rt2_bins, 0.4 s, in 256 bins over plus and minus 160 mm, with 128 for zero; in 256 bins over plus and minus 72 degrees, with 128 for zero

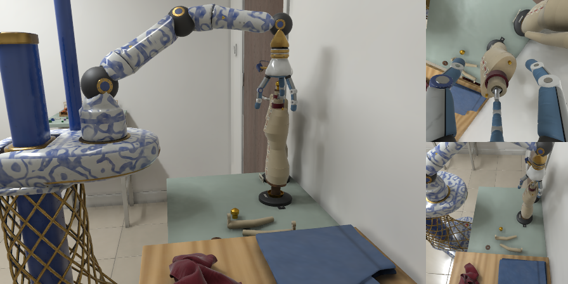R 635 2 352, 0 1 -100, 100 1 0, 118, tips 0 -71 150, 57 32 151, -56 32 151. Base. Camera 260 -1121 533, 13 96 -26, 99 -14 -2

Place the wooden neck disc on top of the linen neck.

0 128 128 128 128 128 128 0 128 125 127 134 131 126 123 131 126 128 128 128
